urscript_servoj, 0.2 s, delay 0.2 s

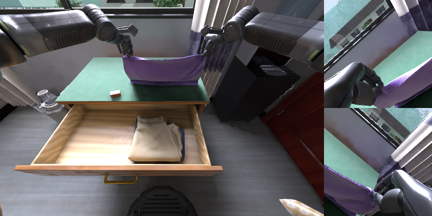R joints 125 34 -112 68 83 -45 38, 745 -220 380, 26 3 -97, 96 9 26, 0, tips 21 51 120, 21 63 127, 4 48 122, -12 49 122, -27 52 109. L joints 127 28 -115 69 82 -44 44, 743 169 382, 26 -3 -97, -96 10 -26, 0, tips 14 -51 120, 22 -60 126, 3 -57 125, -13 -51 121, -28 -53 109. Torso joints 170. Base. Head 0 39. Camera 171 0 632, 65 0 -76, 0 -100 0
servoj([2.1747, 0.5881, -1.9527, 1.1950, 1.4406, -0.7786, 0.6575]) # right
rq_move(255) # right
set_thumb([0.021, 0.051, 0.120]) # right
set_index([0.021, 0.063, 0.127]) # right
set_middle([0.004, 0.048, 0.122]) # right
set_ring([-0.012, 0.049, 0.122]) # right
set_little([-0.027, 0.052, 0.109]) # right
servoj([2.2089, 0.4858, -2.0092, 1.2009, 1.4346, -0.7754, 0.7707]) # left
rq_move(255) # left
set_thumb([0.014, -0.051, 0.120]) # left
set_index([0.022, -0.060, 0.126]) # left
set_middle([0.003, -0.057, 0.125]) # left
set_ring([-0.013, -0.051, 0.121]) # left
set_little([-0.028, -0.053, 0.109]) # left
set_torso([0.170])
set_base([0.000, 0.000, 0.0000])
set_head([0.0001, 0.6800])

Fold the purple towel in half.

servoj([2.1935, 0.6467, -1.9728, 1.3291, 1.3901, -0.8087, 0.7397]) # right
set_thumb([0.021, 0.080, 0.100]) # right
set_index([0.019, 0.031, 0.113]) # right
set_middle([0.005, 0.045, 0.119]) # right
servoj([2.2363, 0.5332, -2.0415, 1.3262, 1.4131, -0.7967, 0.8447]) # left
set_thumb([0.021, -0.080, 0.100]) # left
set_index([0.020, -0.033, 0.114]) # left
set_middle([0.005, -0.044, 0.119]) # left
set_ring([-0.013, -0.052, 0.121]) # left
